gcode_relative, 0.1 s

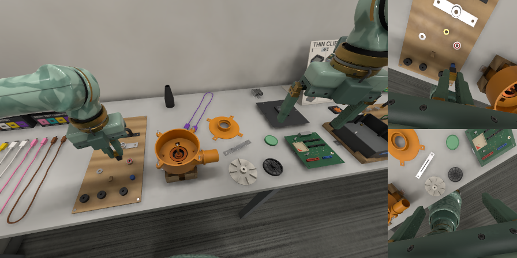R 419 -267 1057, 0 0 -100, -17 -98 1, 110. L 409 226 935, -1 0 -100, 36 -93 0, 13. Base. Head 0 48. Camera 179 0 1290, 67 0 -74, 0 -100 0

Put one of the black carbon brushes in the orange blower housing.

T2 G91 G1 X8.3 Y-19.1 Z8.0 A0.0 B0.0 C-1.3 S0.4
